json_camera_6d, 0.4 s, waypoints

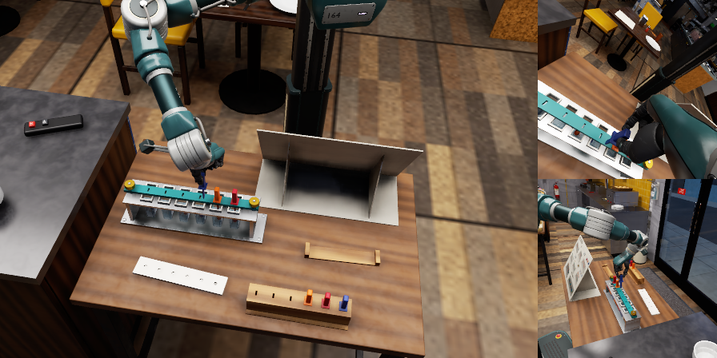R -166 -8 1190, -3 67 75, 16 -73 66, 4, tips 16 32 124, 16 58 126, 7 45 63, -10 42 56, -22 42 51. Base. Camera 1099, 4 -66 -75
{"arm": {"position": [-0.166, -0.008, 1.190], "rotation": [-0.987, -0.139, 0.081, 0.158, -0.733, 0.661], "gripper": 0.004, "thumb": [0.016, 0.032, 0.124], "index": [0.016, 0.058, 0.126], "middle": [0.007, 0.045, 0.063], "ring": [-0.010, 0.042, 0.056], "little": [-0.022, 0.042, 0.051]}, "base": [0.000, 0.000, 0.000]}

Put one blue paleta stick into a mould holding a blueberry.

{"arm": {"position": [-0.173, -0.010, 1.201], "rotation": [-0.984, -0.155, 0.093, 0.177, -0.734, 0.656], "gripper": 0.000, "thumb": [0.016, 0.044, 0.120], "index": [0.018, 0.046, 0.122], "middle": [0.007, 0.045, 0.063], "ring": [-0.011, 0.042, 0.057], "little": [-0.022, 0.042, 0.051]}, "base": [0.000, 0.000, 0.000]}
